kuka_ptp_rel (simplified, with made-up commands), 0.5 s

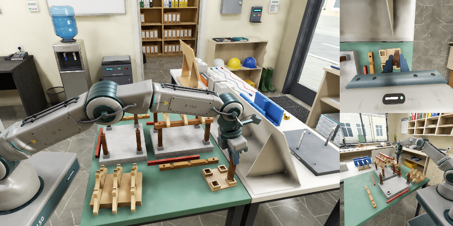R joints -6 58 10 45 -7 63 -6, 795 143 126, 24 9 -97, 34 -94 0, 17. Torso joints 525. Base. Camera 606 -452 637, -6 87 -49, 100 7 0

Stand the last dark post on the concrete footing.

PTP_REL {A1 2.08, A2 -20.59, A3 0.35, A4 35.15, A5 1.20, A6 -14.51, A7 2.92}
GRIP(0.3)
